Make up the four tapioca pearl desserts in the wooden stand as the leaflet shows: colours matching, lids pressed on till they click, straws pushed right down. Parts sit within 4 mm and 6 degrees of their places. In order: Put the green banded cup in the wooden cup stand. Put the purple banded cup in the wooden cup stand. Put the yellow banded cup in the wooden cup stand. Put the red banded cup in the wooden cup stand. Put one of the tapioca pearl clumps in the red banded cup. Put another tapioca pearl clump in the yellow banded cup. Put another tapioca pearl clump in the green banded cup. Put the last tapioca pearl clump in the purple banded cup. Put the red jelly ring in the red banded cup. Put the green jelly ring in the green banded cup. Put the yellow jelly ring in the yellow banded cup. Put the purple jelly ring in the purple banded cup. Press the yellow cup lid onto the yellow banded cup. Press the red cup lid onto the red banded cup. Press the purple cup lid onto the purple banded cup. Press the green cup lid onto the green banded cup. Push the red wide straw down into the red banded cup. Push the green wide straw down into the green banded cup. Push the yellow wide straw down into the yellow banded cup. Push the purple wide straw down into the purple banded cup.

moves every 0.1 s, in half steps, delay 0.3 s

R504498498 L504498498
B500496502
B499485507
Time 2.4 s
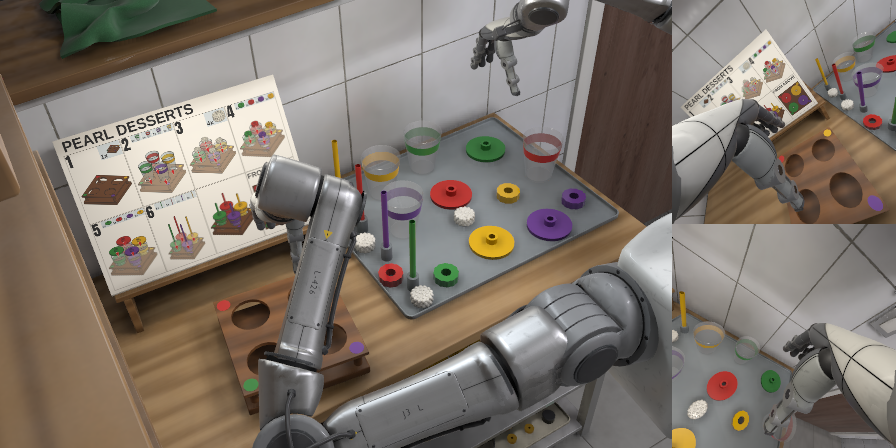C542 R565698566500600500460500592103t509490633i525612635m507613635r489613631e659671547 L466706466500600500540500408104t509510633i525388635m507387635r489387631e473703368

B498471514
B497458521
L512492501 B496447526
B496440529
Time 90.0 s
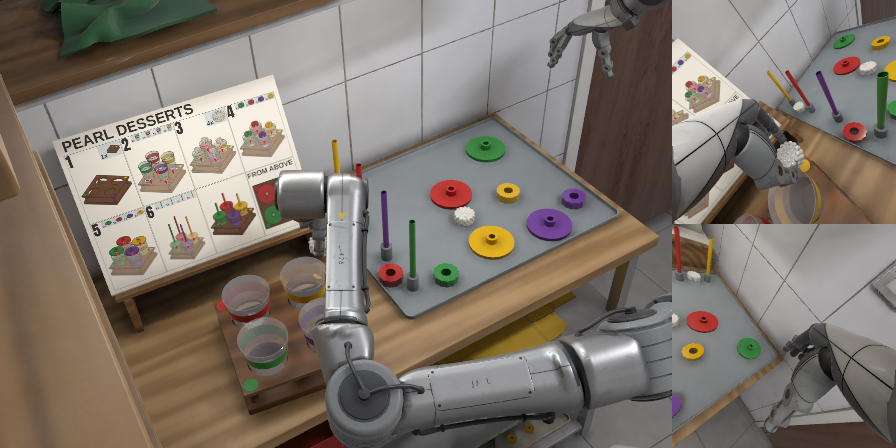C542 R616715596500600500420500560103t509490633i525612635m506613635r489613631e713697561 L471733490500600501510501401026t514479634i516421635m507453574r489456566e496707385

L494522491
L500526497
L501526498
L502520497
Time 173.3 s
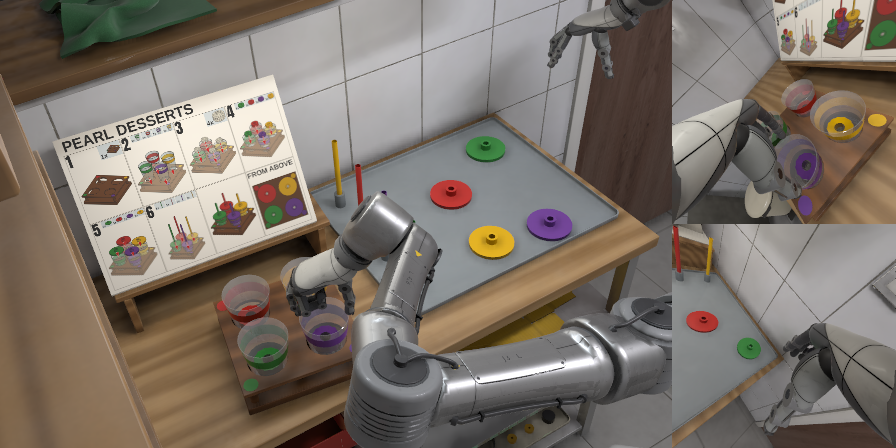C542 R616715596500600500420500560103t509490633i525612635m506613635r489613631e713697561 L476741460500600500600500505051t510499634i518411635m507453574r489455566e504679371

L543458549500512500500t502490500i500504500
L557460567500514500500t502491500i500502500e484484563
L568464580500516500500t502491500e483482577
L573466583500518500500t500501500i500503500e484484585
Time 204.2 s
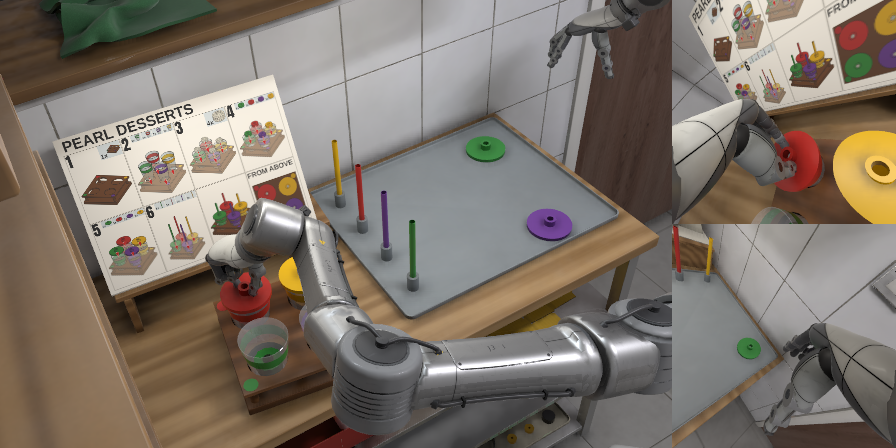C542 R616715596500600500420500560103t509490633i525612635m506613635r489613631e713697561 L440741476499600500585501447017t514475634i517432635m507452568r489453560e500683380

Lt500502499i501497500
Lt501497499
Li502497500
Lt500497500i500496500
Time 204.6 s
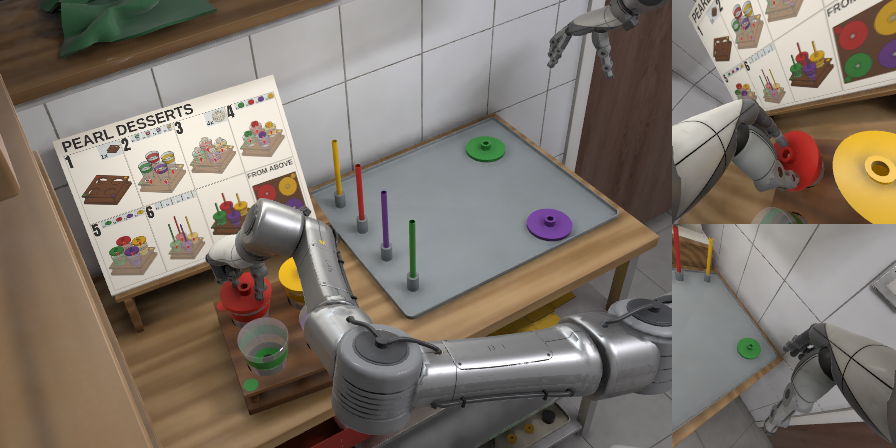C542 R616715596500600500420500560103t509490633i525612635m506613635r489613631e713697561 L440741476499600500585500447032t512488634i516429635m507452568r489453560e500683380

Li499496500
Li499495500
Li499495500
L503496500t500497500i499499500m500501513r500504511
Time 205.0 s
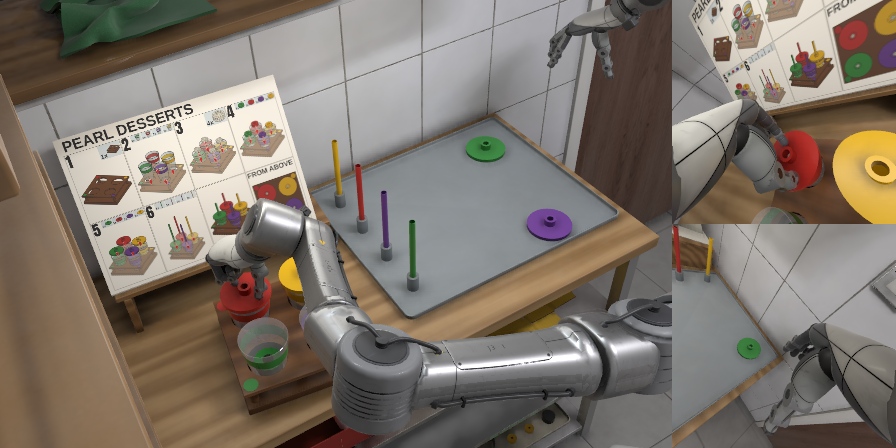C542 R616715596500600500420500560103t509490633i525612635m506613635r489613631e713697561 L440741476499600500585501447030t513484633i518425635m506452568r489453560e500683380

L503482500t501494500
L503464500
L512438504t501495500i500501500
L525422511500502500500t500498500i501504499m501500500
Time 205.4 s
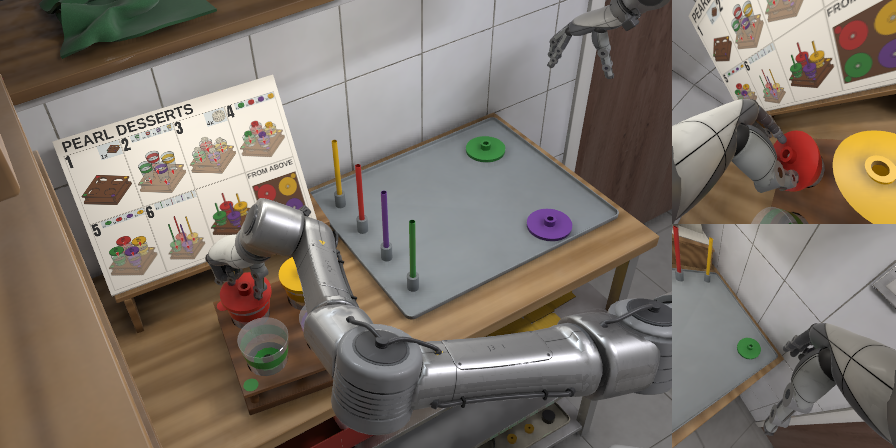C542 R616715596500600500420500560103t509490633i525612635m506613635r489613631e713697561 L440740476499600500585501447028t513481634i516421635m507453578r489457569e500683380

L542424521500504500500t500501500i500501500m500500501
L556436531500506500500t500501500i500501500m499500500e501478518
L572450540498508499500t500495499i500505499m500500499r500499499
L587460547498508499500t500500501i500499500m500500499r500500501
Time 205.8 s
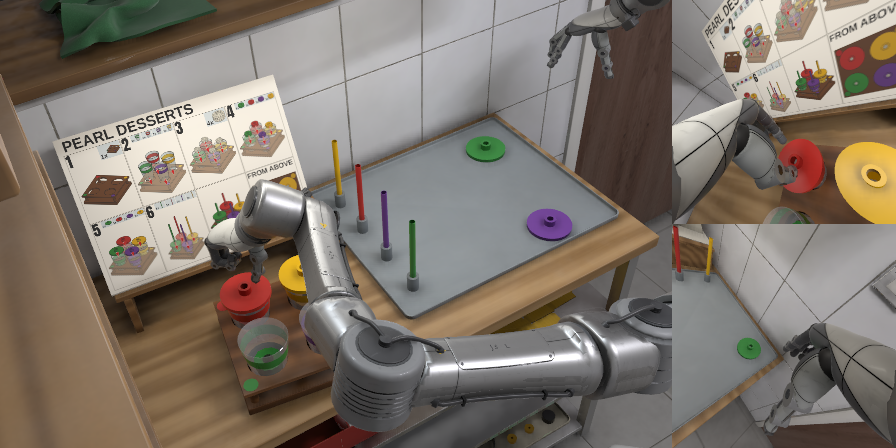C542 R616715596500600500420500560103t509490633i525612635m506613635r489613631e713697561 L443728478499600500584501446023t514477634i517424635m507453580r489457571e501679381

L593476549500508500500t500499500i500501500r500500501
L596486548500508500500t500501501i500497501m500500501
L598496545500506497500
L601502545500506497500e496492536
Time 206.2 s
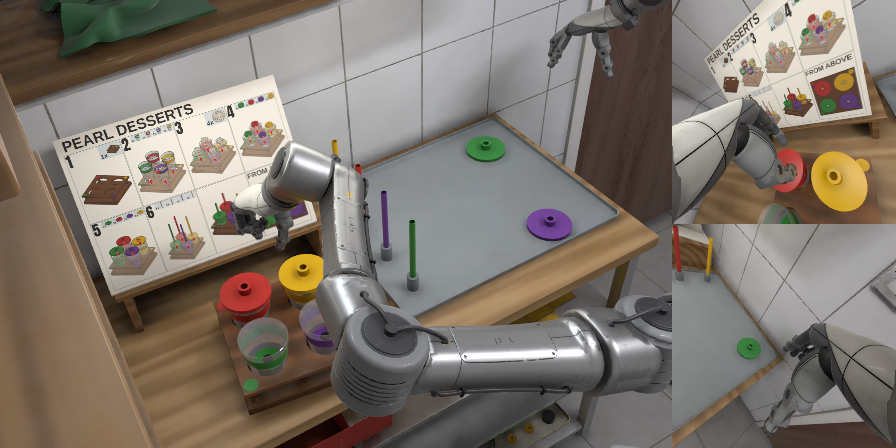C542 R616715596500600500420500560103t509490633i525612635m506613635r489613631e713697561 L459719486499600500582501442022t514476634i517424635m507453579r489457571e501676384

L602506543500506500500e496490539
L605508543500506500500
L604510541501506498500
L604512541500506497500
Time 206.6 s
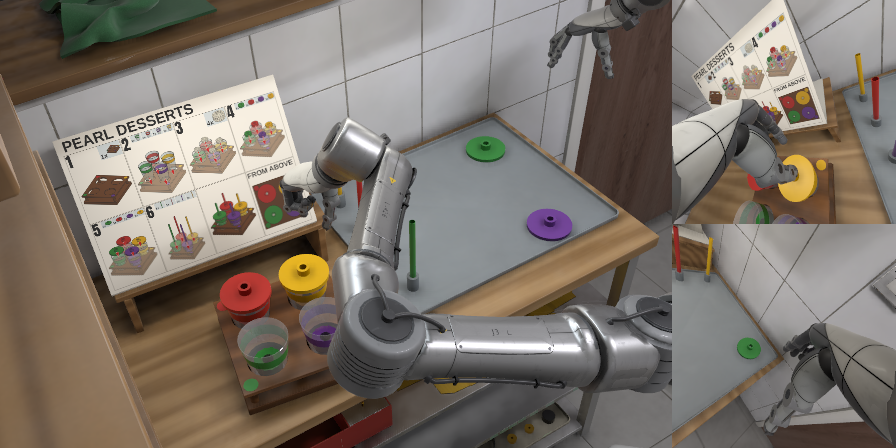C542 R616715596500600500420500560103t509490633i525612635m506613635r489613631e713697561 L480718496499600500579501438023t514476634i517422636m507453580r489457572e500675391

L603514539
L605516540500504500500e500494572
L605518540500506500500
L603518539
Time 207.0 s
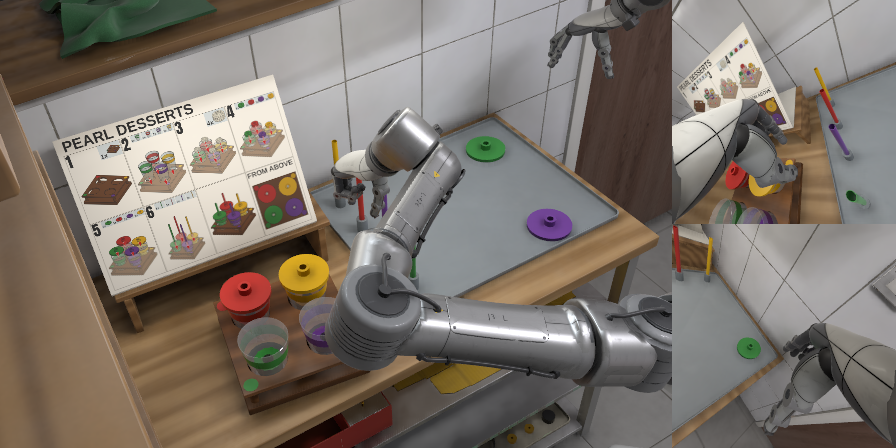C542 R616715596500600500420500560103t509490633i525612635m506613635r489613631e713697561 L502721505499600500576500435023t514476634i517422636m507453580r489457572e499674402

L602518537500504497500
L603518539501504498500e514498589
L604520537500504500500e520496594
L604520537500504500500e525500598
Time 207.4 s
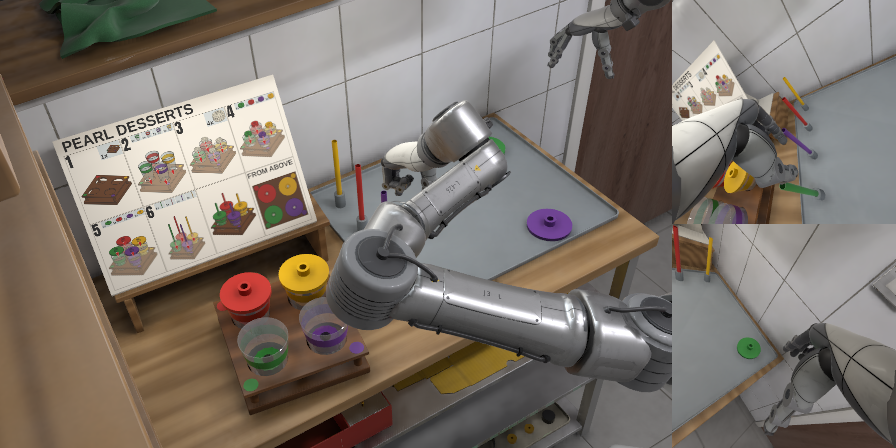C542 R616715596500600500420500560103t509490633i525612635m506613635r489613631e713697561 L524725513499600500575501434023t514476634i517422636m507453580r489457572e500673418

L603522536e531504600
L603522536501504498500e538504597
L603522536e543504596
L601522535500504500500
